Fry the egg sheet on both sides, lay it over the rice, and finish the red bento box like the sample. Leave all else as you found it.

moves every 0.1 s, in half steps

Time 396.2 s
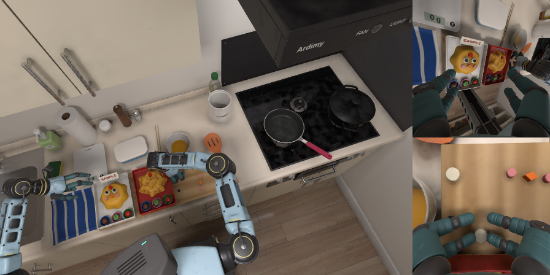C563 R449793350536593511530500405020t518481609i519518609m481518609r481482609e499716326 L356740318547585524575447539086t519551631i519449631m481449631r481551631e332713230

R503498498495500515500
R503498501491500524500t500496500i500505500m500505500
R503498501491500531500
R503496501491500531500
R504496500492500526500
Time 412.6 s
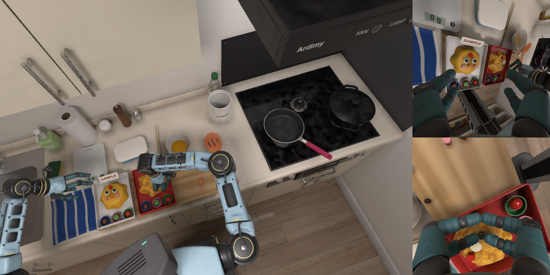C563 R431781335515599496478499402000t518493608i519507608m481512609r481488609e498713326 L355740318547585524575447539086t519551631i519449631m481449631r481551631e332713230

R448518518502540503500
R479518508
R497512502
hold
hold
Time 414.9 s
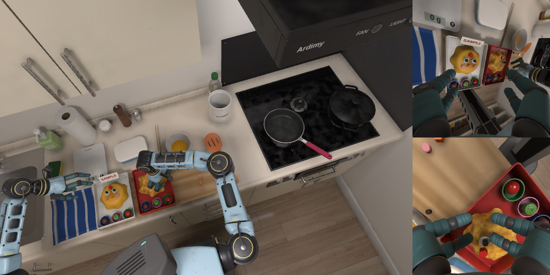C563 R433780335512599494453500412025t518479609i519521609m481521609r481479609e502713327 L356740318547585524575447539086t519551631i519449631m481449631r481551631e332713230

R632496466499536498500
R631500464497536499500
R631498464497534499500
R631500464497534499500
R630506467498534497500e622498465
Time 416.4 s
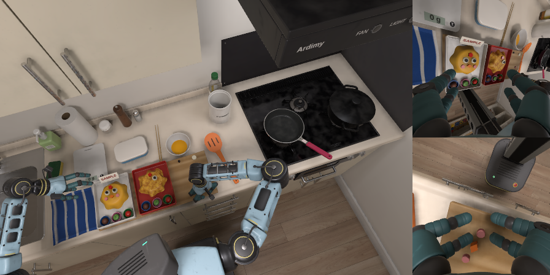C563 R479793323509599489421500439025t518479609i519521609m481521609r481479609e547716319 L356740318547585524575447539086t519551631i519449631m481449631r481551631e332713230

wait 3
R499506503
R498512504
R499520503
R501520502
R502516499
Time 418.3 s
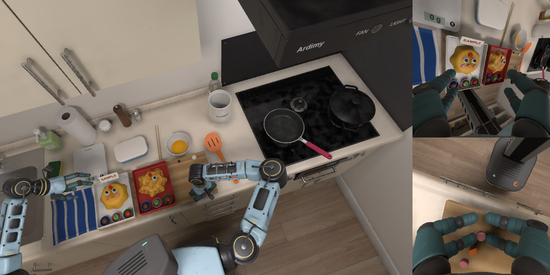C563 R478796323508599490421500439007t518489609i519512609m481514608r481486609e546717319 L356740318547585524575447539086t519551631i519449631m481449631r481551631e333713230

Rt500505500i500495500
Rt500505500i500495500
Rt500504500i500495500
Rt500501499i500499499m500498500r500502500
Rt500500498i500499498
R503502498
R503496498
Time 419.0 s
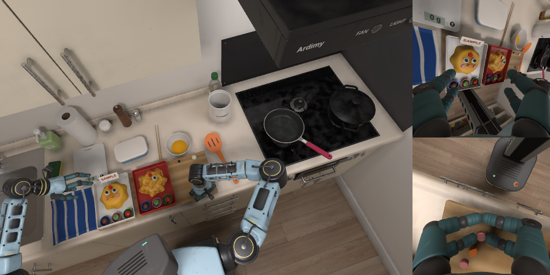C563 R478796323508599490421500439000t518494609i519507609m481514608r481486608e546717319 L356740318547585524575447539086t519551631i519449631m481449631r481551631e333713230

R503488498
R503470498
R502456499r500502499e504478500
R502462499
hold
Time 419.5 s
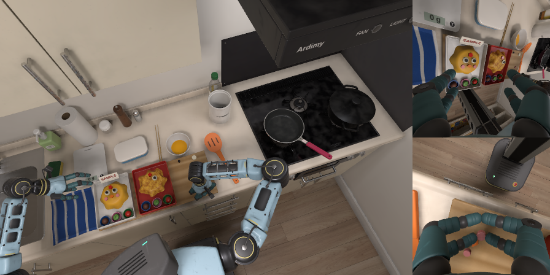C563 R479790323508599489421500439000t519494608i519507608m481514609r481486609e547714319 L356740318547585524575447539086t519551631i519449631m481449631r481551631e333713230

Rm500498499
R502498499
hold
R501496497
R499480498
R490462499
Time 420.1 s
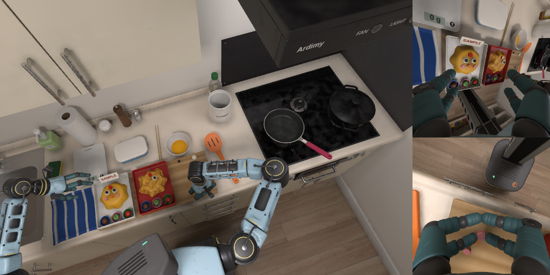C563 R479789323509599489421500439000t519494608i519507608m481514609r481486609e547714319 L356740318547585524575447539086t519551631i519449631m481449631r481551631e333713230

R455460504
R415468507
R384482510e388490543
R369492512
R365498513
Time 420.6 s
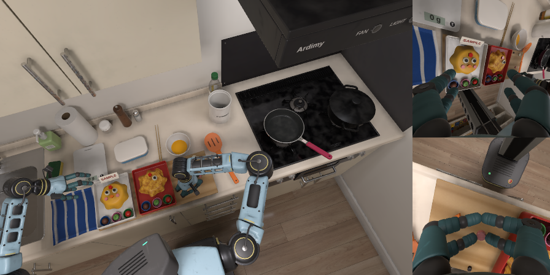C563 R464783325509599489421501439000t519494608i519507608m481514609r481486609e531711325 L356740318547585524575447539086t519551631i519449631m481449631r481551631e333714230

R365498510
R365498510
R372502510
R391508510e389512488
R417516506
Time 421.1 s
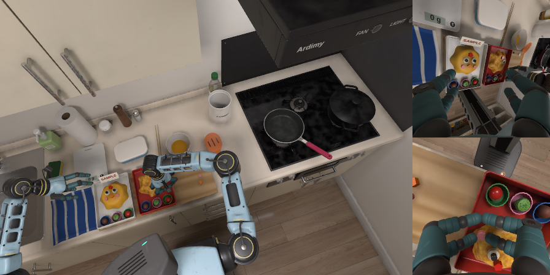C563 R435783328510599488421501439000t519494608i519507608m481514609r481486609e502714327 L356740318547585524575447539086t519551631i519449631m481449631r481551631e333714230

R451520504
R479518501
hold
hold
hold
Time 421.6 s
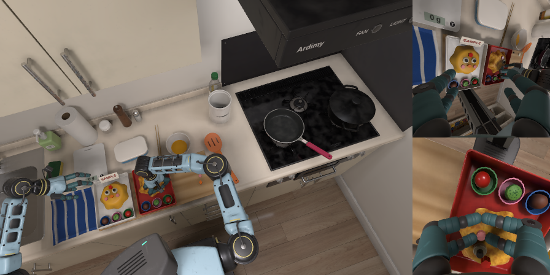C563 R426786329509599489421500439000t519494608i519507608m481514609r481486609e496716325 L356740318547585524575447539086t519551631i519449631m481449631r481551631e333713230

hold
hold
Rt500497500i500503500m500500499r500500499
Rt500491501i500508501m500504500r500497500
Rt500487500i500512500m500506500r500494500
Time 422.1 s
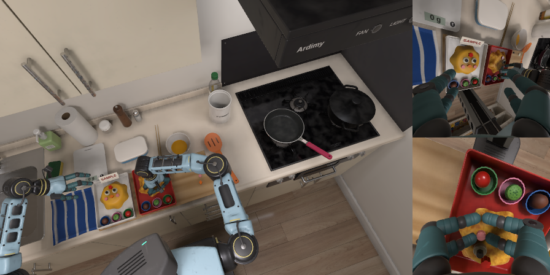C563 R426786329509599489421500439004t519490609i519510609m481515609r481485609e496716325 L356740318547585524575447539086t519551631i519449631m481449631r481551631e332713230

Rt500490500i500510500m500506500
hold
hold
hold
hold
R502490499
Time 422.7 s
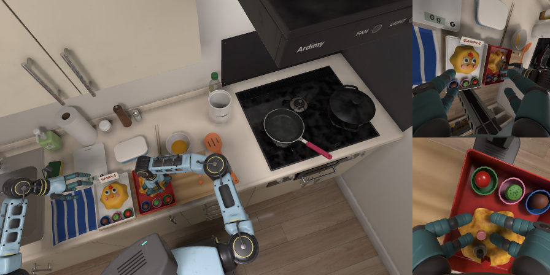C563 R426786329509599489421500439024t518480609i519520609m481521609r481480609e496716325 L356740318547585524575447539086t519551631i519449631m481449631r481551631e332713230

R509480499
R543476502500498500500
R584480503500496500500
R617486503500494500500e607484514
R633494503498492501500e621484506 Le498504504
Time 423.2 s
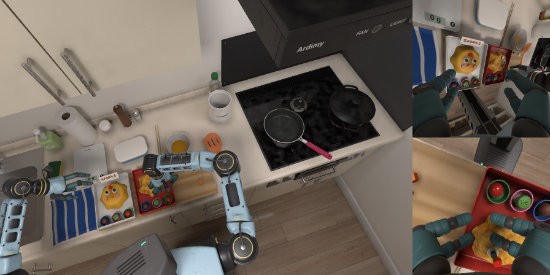C563 R437782330508599490422500438024t518480609i519520609m481521609r481480609e508714327 L356740318547585524575447539086t519551631i519449631m481449631r481551631e332713230

R640498503497492499500e624484496
R640500503499492498500
R638500502499492498500
R633504503499492498500
R614524503499494498500
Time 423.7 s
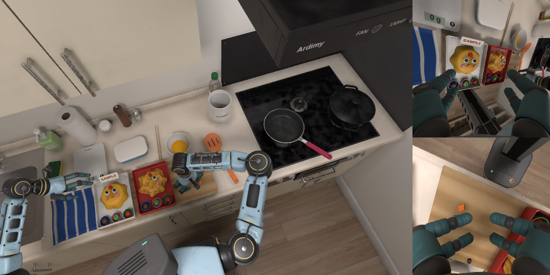C563 R466782331508599490426500433024t518480609i519520609m481521609r481480609e536712324 L356740318547585524575447539086t519551631i519449631m481449631r481551631e332714230

R590544501499496498500
R554554500
R525550499
R508532498
R502516499
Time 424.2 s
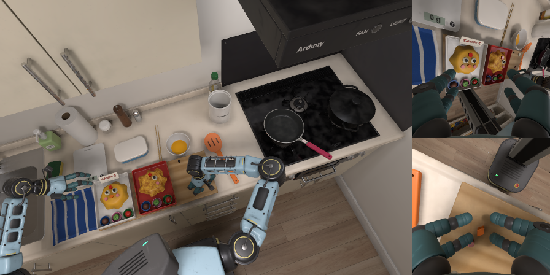C563 R478792331509599490427500432024t518480609i519520609m481521609r481480609e544716320 L356740318547585524575447539086t519551631i519449631m481449631r481551631e333714230

R502504499
hold
hold
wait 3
R500506500
R501514502500502500500
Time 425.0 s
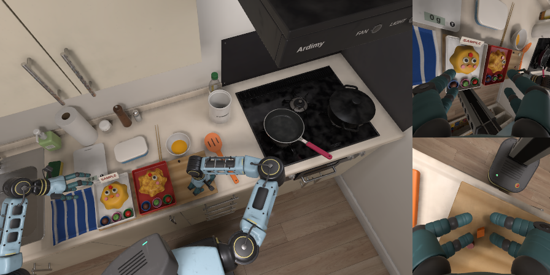C563 R477792331509599490427500432024t518480609i519520609m481521609r481480609e544716320 L356740318547585524575447539086t519551631i519449631m481449631r481551631e333714230

R501522502e489504505
R501524502
hold
R502508499
Rm500500501r500500501
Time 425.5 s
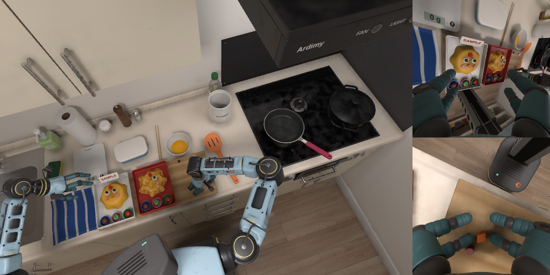C563 R477796332509599490426500432024t518480609i519520609m481520608r481480608e543717321 L356740318547585524575447539086t519551631i519449631m481449631r481551631e332713230

hold
hold
Rt500505500i500495500m500496501r500504501
hold
Rt500505500i500495500m500496501r500504501
Rt500505500i500495500m500496501r500504501
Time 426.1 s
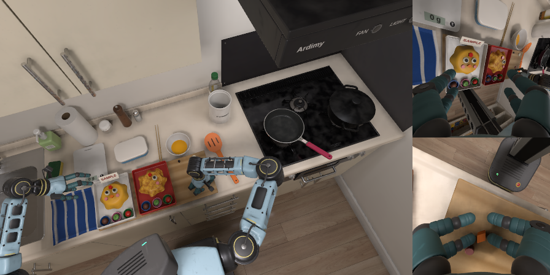C563 R477796332509599490426500432014t519485609i519516609m481517608r481484608e543717321 L356740318547585524575447539086t519551631i519449631m481449631r481551631e332713230

Rt500505500i500495500m500496501r500504501
Rt500505500i500495500m500496501r500504501
Rt500505500i500495500m500498501r500502501
Rt500505500i500495500m500501501r500499501
Rt500505500i500495500
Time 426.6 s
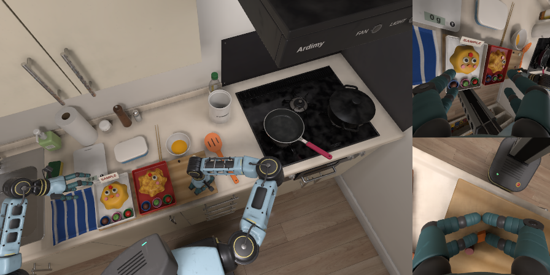C563 R477796332509599490426500432000t519493609i519508609m481513608r481487608e543717321 L356740318547585524575447539086t519551631i519449631m481449631r481551631e332713230

Rt500499500i500499500m500500501r500500501
Rt500500499i500499498m500498499r500502499
Ri500499498
R502500499t500502498i500497497m500496498r500504498
R502494499t500503497i500495496m500494497r500506497
R502478499t500502499i500497498m500496499r500504499
R502458499t500500501i500500501m500498500r500501500
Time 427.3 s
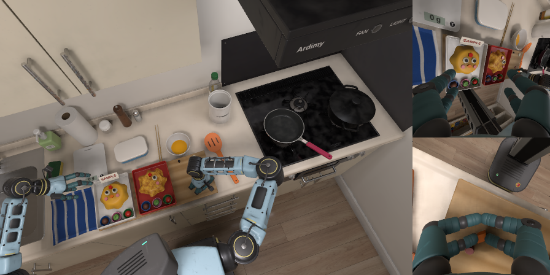C563 R477795332509599490426500432000t519494607i519506607m481513608r481488608e543716321 L356740318547585524575447539086t519551631i519449631m481449631r481551631e332713230

R502456496i500500501
R502470496m500498499
Rt500501499i500499499r500502499
hold
hold
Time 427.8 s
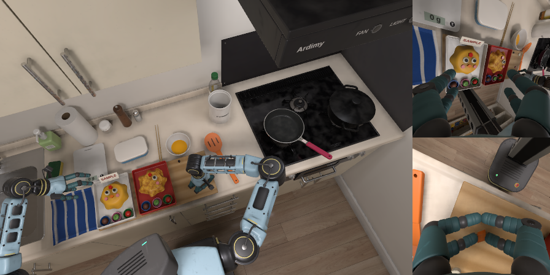C563 R477789331509599490426500432000t519493609i519507609m481513609r481487609e544714320 L356740318547585524575447539086t519551631i519449631m481449631r481551631e332713230

hold
hold
R501482497
R496462498500502500500
R472446496500518500500
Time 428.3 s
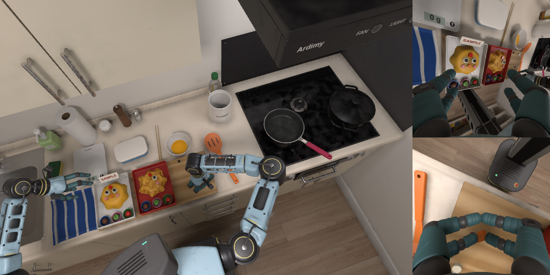C563 R477786331509599490426500433000t519493608i519507608m481513609r481487609e544713320 L356740318547585524575447539086t519551631i519449631m481449631r481551631e332713230

R443446495500536500500e459480518
R411462493500556500500e428480528
R390480492500568500500
R379492490500576500500
R374498490501578502500
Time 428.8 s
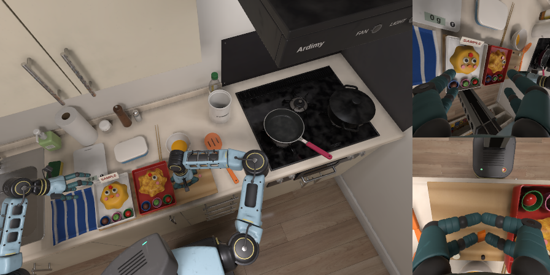C563 R456779330505599487404501472000t519493608i519507608m481513609r481487609e530710325 L356740318547585524575447539086t519551631i519449631m481449631r481551631e333714230

R376500489501578502500
R376500489501578502500
R376500489499580503500e398506502
R376500489500580504500e401502495
R379502490502578503500e397506488
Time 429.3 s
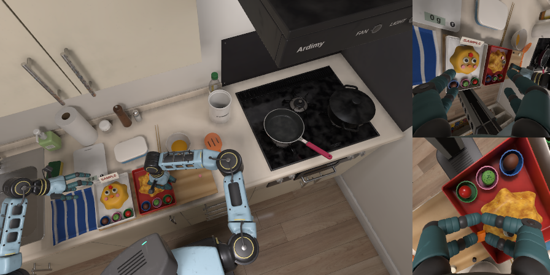C563 R428779328497599486405501530000t519494608i519507608m481513609r481487609e507712327 L356740318547585524575447539086t519551631i519449631m481449631r481551631e333714230

R386508490502572503500e402506482
R415522491501554502500e426514482
R449534496501534502500
R478536499
R496526500502506503500
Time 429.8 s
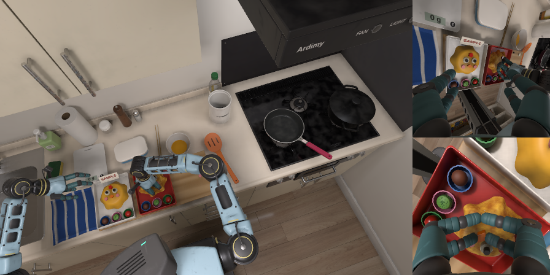C563 R413784327493599488419501558000t519493608i519507608m481513609r481487609e492714324 L356740318547585524575447539086t519551631i519449631m481449631r481551631e333714230

R502514499
hold
hold
hold
hold
Ri500500499
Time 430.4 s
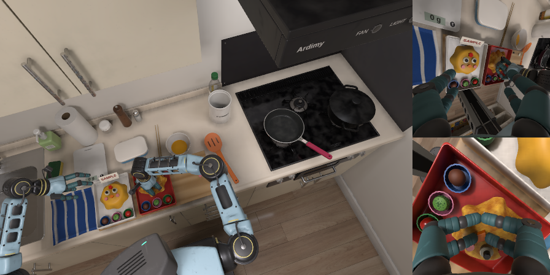C563 R413786327492599489419500559000t519493608i519507608m481513609r481487609e492715324 L356740318547585524575447539086t519551631i519449631m481449631r481551631e333714230

Rt500497500i500502500m500500499r500500499
Rt500492501i500508501m500503500r500497500
Rt500489501i500511501m500505500r500495500
Rt500491501m500505501r500495501
Rt500495500
Rm500502500r500498500
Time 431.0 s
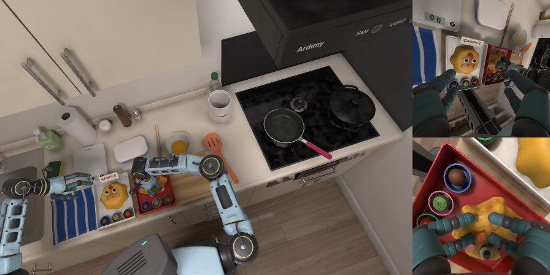C563 R413786327492599489419500559020t518482609i519518609m481518609r481482609e493715324 L356740318547585524575447539086t519551631i519449631m481449631r481551631e332714230

hold
R502496499
R502488499
R506476501500498500500
R523458511500490500500
R543448525500480500500
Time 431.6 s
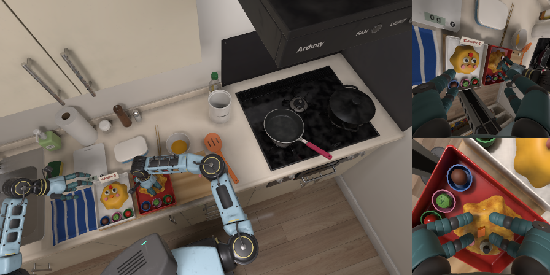C563 R414783328492599489418500557021t518481609i519519609m481519609r481481609e494714324 L356740318547585524575447539086t519551631i519449631m481449631r481551631e332714230

R574458544500466500500
R596478561500454500500
R611492570500446500500e576498512
R615498573499442498500e572496507
R616500574499442498500
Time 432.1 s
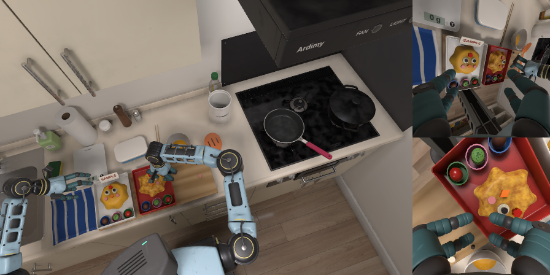C563 R433777341495599487404499528021t518481609i519519609m481519609r481481609e509712327 L356740318547585524575447539086t519551631i519449631m481449631r481551631e333714230

R615500573501442497500
R618500573502444499500
R617502572502444499500
R610512569500446500500e546502495
R597526563499452498500
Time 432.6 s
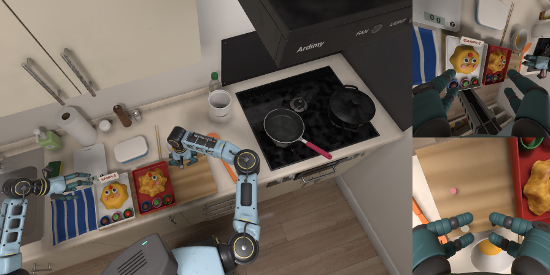C563 R458778357501599486401499486021t518481609i519519609m481519609r481481609e524713327 L356740318547585524575447539086t519551631i519449631m481449631r481551631e332714230

R568550543501466497500
R541568524
R517570508502492499500
R507558500
R503534498
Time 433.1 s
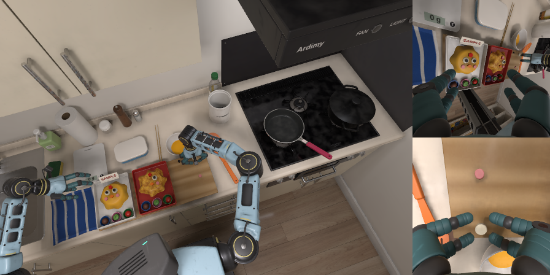C563 R467791363504599486405500470021t518481609i519519609m481519609r481481609e525718326 L356740318547585524575447539086t519551631i519449631m481449631r481551631e333714230

hold
R502504499
hold
hold
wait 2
Rt500494500i500506500m500505500r500495500
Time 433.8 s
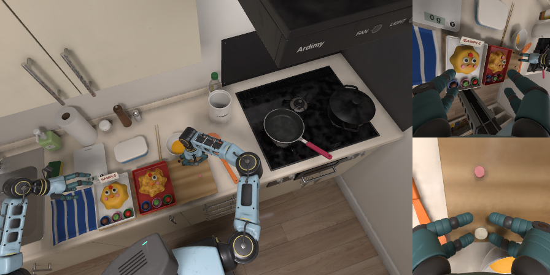C563 R467793363504599487405500470022t518481609i519519609m481519609r481481609e525719326 L356740318547585524575447539086t519551631i519449631m481449631r481551631e333714230

hold
hold
Rr500498500
R502502499
R501510502
R501516502
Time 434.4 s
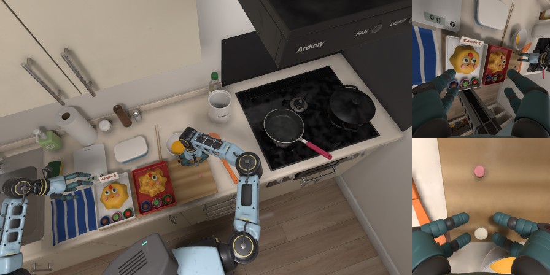C563 R467793363504599487405500470033t518475609i519525609m481524609r481476609e525719326 L356740318547585524575447539086t519551631i519449631m481449631r481551631e333714230

R500520500
R502516499
R502510499
hold
hold
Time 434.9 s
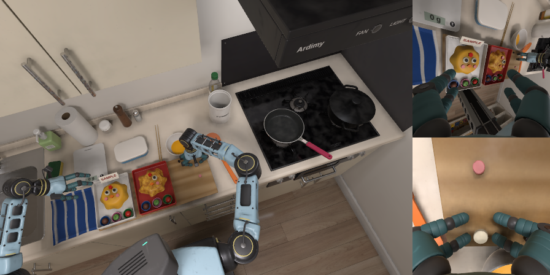C563 R466796363504599487405500470033t518475609i519525609m481524609r481476609e524720327 L356740317547585524575447539086t519551631i519449631m481449631r481551631e333714230

Rm500501501
Rr500499501
Rt500505500i500495500m500495501r500505501
hold
Rt500505500i500495500
Rt500505500i500495500m500495501r500505501
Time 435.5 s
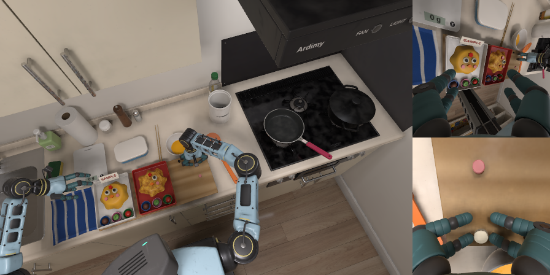C563 R466796363504599487405500470023t518481609i519520609m481519609r481480609e524721327 L356740318547585524575447539086t519551631i519449631m481449631r481551631e333714231

Rt500505500i500495500m500495501r500505501
Rt500501499i500499499m500499499r500501499
Rt500500499i500498498m500497498r500503498
Rt500500499i500498498
Rt500502499i500496498m500495498r500504498
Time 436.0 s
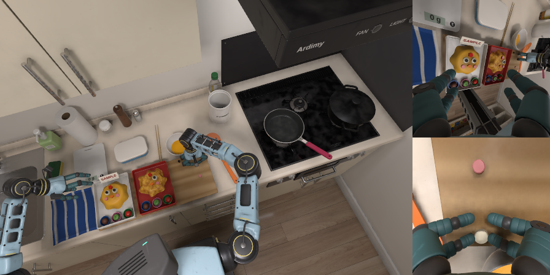C563 R466796363504599487405500470016t518484608i519516608m481517608r481482608e524721327 L356740318547585524575447539086t519551631i519449631m481449631r481551631e333714231

Ri500497499
Rm500496499
hold
R503498498
R503494498
R503480498
R503460498
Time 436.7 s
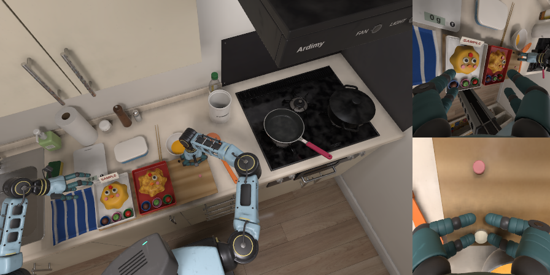C563 R467795363504599487405500470012t518485608i519513607m481517609r481483608e524720327 L356740318547585524575447539086t519551631i519449631m481449631r481551631e333714230

R502456496
R501468497
hold
R502496499
hold
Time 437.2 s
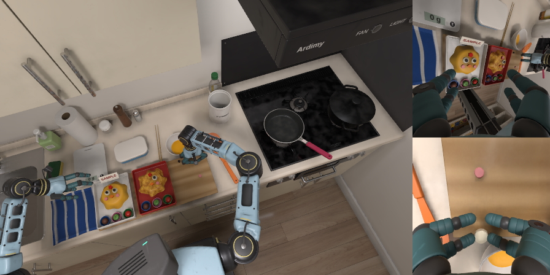C563 R466789363504599487405500470012t518485608i519513607m481517609r481483608e525718326 L356740318547585524575447539086t519551631i519449631m481449631r481551631e333714230

hold
R503480498e500488500
R498458497500504500500e498476501
R478438488500518500500
R452434475500538500500
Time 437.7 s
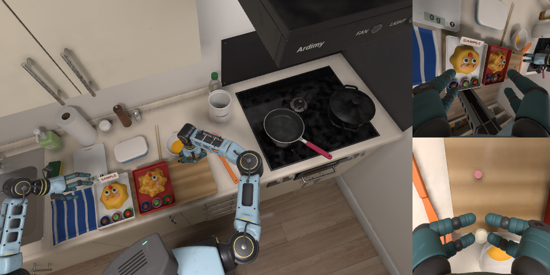C563 R465784363504599487404500473012t518485608i519513607m481517609r481483608e525715327 L356740318547585524575447539086t519551631i519449631m481449631r481551631e333714230

R421450459500560500500
R396474449500578500500
R385492442498588501500e433496506
R379498440498592501500e427496503
R379498440499592503500e423496500
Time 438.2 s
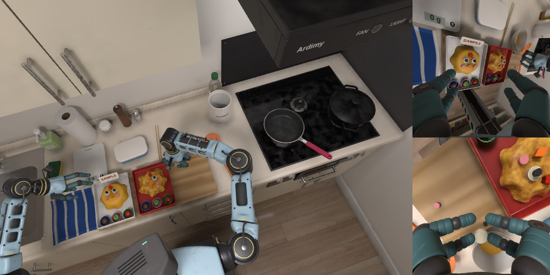C563 R444778353497599487404501528012t518485608i519513607m481517609r481483608e514712327 L356740318547585524575447539086t519551631i519449631m481449631r481551631e333714230

R378500439501592502500e420498495
R378500439501592502500e417498490
R379500440501592502500e411496484
R382504441499590503500
R389510446499584503500
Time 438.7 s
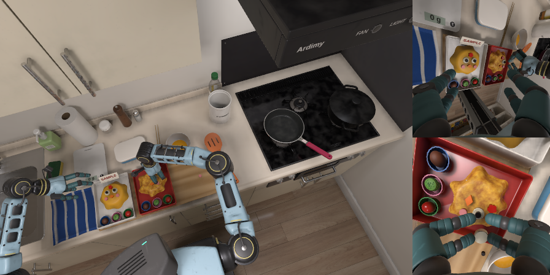C563 R417778340490599492443501582012t518485608i519513607m481517609r481483608e496711325 L356740318547585524575447539086t519551631i519449631m481449631r481551631e333714230

R418528459501564502500
R453544473502538503500
R481542488502518503500
R496530498
hold
